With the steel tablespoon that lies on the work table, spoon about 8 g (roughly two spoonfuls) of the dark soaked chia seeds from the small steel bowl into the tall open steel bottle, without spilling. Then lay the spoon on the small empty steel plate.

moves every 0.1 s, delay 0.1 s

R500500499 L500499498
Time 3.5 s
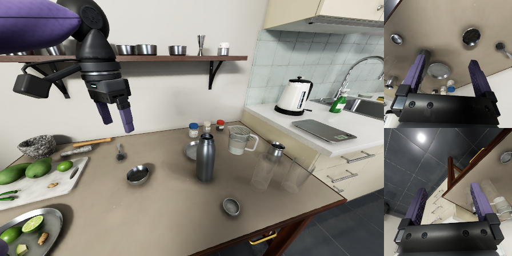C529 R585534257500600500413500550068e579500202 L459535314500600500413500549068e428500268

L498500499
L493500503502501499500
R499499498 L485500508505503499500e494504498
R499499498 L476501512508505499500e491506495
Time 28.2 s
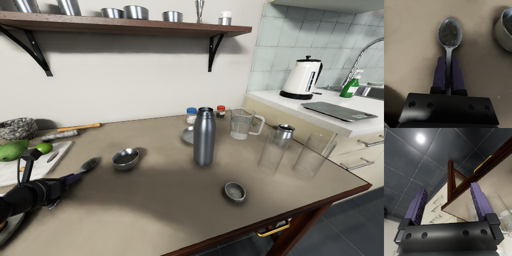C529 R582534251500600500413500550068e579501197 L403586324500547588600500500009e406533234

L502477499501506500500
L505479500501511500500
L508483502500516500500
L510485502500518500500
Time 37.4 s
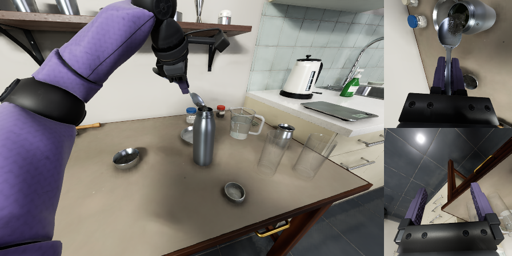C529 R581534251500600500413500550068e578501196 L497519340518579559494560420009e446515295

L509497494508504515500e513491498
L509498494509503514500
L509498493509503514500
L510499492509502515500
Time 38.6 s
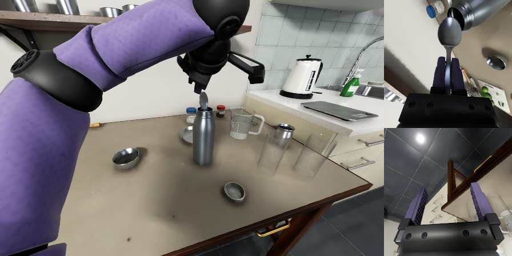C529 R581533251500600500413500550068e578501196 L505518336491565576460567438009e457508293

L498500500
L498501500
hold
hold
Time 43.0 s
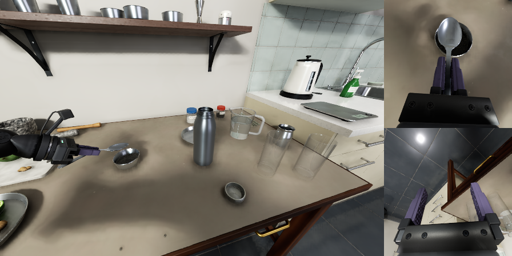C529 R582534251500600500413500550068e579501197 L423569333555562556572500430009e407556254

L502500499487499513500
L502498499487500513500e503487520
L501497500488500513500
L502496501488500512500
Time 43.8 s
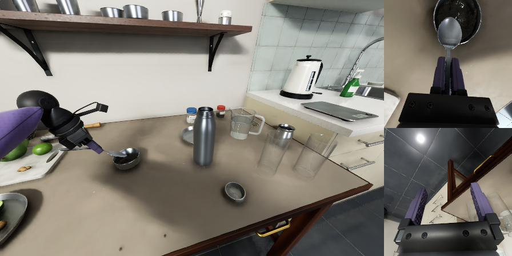C529 R581533251500600500413500550068e579501196 L424568334521595522572500431009e411542273

L505500499489500511500
L505502498494500507500
L505505496
L502506496505501495500
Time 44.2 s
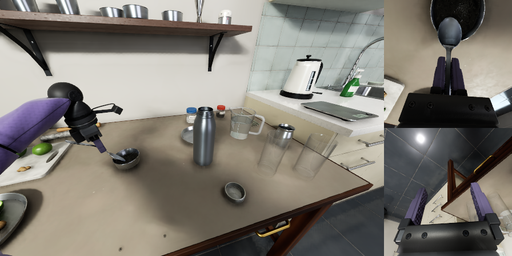C529 R581533251500600500413500550068e578501196 L426568334508599509572501431009e414540277

L499506497510500490500
L497505501509500491500
L498504505507500493500
L500505505508500492500
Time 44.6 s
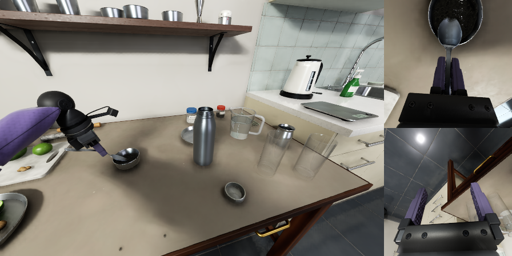C529 R581533251500600500413500550068e579501196 L426571334518596520572501430009e411542272

L500507501510500490500
L500509498512500489500
L501510498512500488500e495515481
L503509500511500489500e497515487
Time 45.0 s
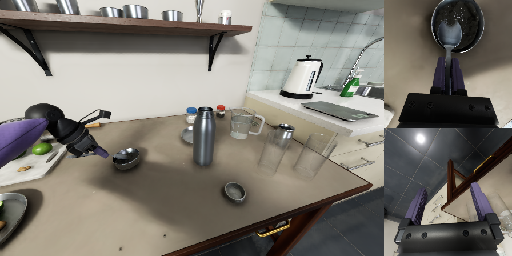C529 R581533251500600500413500550068e579501196 L426576336533587535572501431009e408547263

L505509502510500490500e498511487
L504508500511500489500e498511486
L501506498512500489500
L498502497512500489500
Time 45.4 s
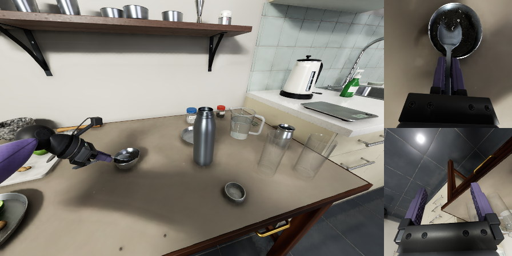C529 R581534251500600500413500550068e579501196 L428579336546575547572500431009e407551258

L497499496512500488500
L496499495512500487500
L496499495512500487500
L496495495511500489500
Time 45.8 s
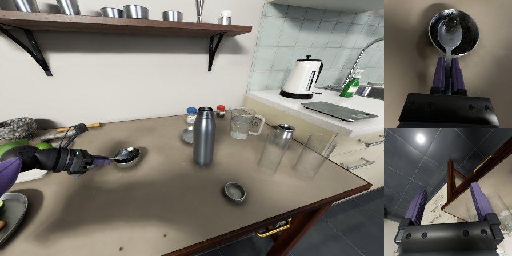C529 R581533251500600500413500550068e579501196 L426580335558555560572500431009e407559251

L498490496509500492500
L503480499505501495500
L508470501502502498500
L515462503500503500500
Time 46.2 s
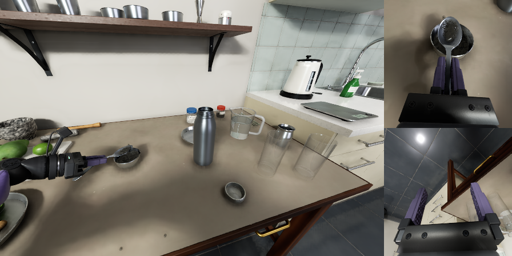C529 R582533251500600500413500550068e579501197 L426576335564539566572499430009e409563249

L520456505499503501500e497485514
L524455506500503501500
L527456506500503501500
L531457507500503501500
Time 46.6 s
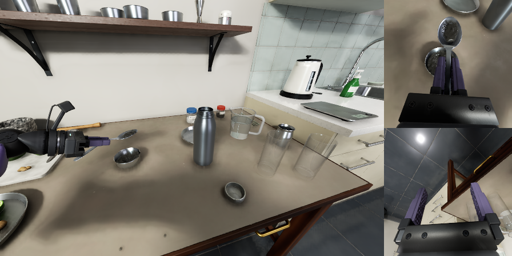C529 R581533251500600500413500550068e579501197 L434558337566541563569500427009e407556254

L533459508500504500500
L536463508499504500500
L538465509499504501500
L540468510500504501500
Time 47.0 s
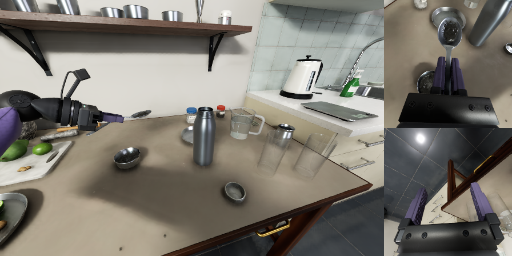C529 R581533251500600500413500550068e579501196 L451538342569543557564499423009e409545268

L542471510500504501500
L544475511500504501500
L545478512500505501500
L545482512499505501500
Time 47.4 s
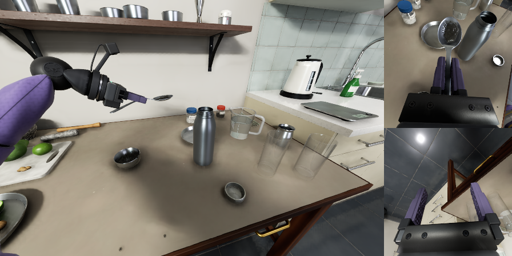C529 R581533251500600500413500550068e578501196 L467527347572545553559500420009e415538279

L544486511499505501500e527478523
L537491509500504501500e524482518
L526495506501503501500
L513498503500502500500
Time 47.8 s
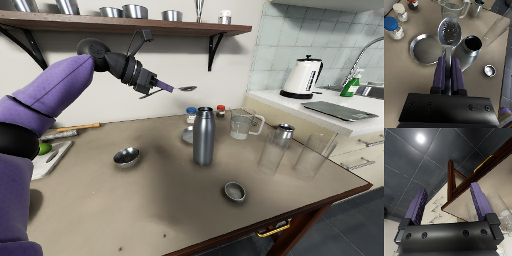C529 R581534251500600500413500550068e578501196 L486521352575548546553499415009e426529289

L503499500500501500500
hold
hold
hold
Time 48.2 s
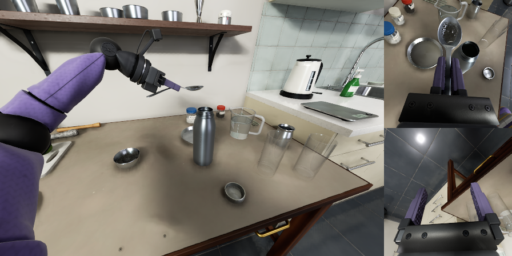C529 R581534251500600500413500550068e578501196 L489521353575548545551500414009e429528291

hold
L500500497
L498505490501501501500
L497510482501502503500
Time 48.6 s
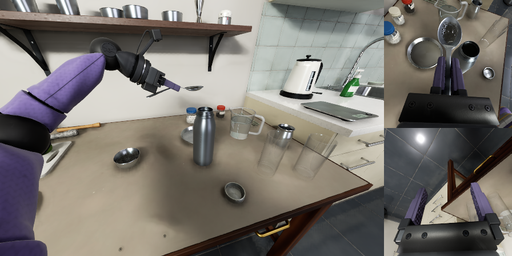C529 R581534251500600500413500550068e578501196 L489522352575548545551500414009e427529290

L496511477502503505500
L497511476503503508500
L499508479503503511500
L500504483503503514500
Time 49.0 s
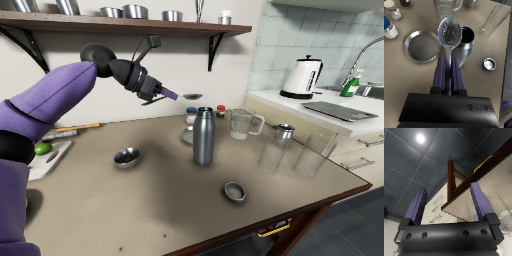C529 R581534251500600500413500550068e578501196 L488526345573552544548507413009e423531287

L502499491504504516500
L503495497505504517500
L504493500505504517500
L505493500506504517500
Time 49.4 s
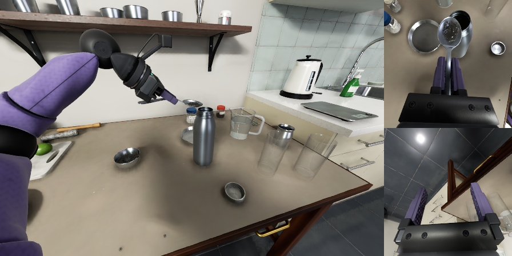C529 R581534251500600500413500550068e578501196 L489527341561566544540522411009e426528288

L506493500506505517500
L506493499506505517500
L506493499507504517500e518483504
L506492499507504516500e518484503
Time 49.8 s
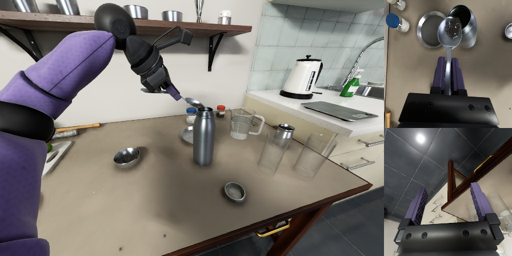C529 R581534251500600500413500550068e578501196 L491524341545576546525539411009e433521292

L507492498507504516500e518485502
L508494497507504516500
L507494497508504515500
L507494496508505515500
